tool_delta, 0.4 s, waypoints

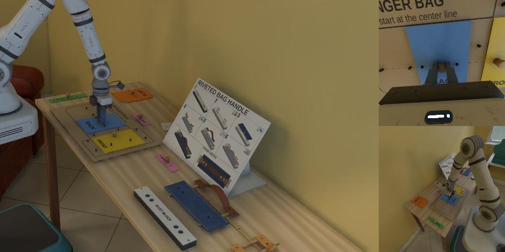R -293 924 1708, 0 100 0, 56 0 -83, 18. Camera 955, 4 47 88, 100 -9 0

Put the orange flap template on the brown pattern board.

R500500496500501500514
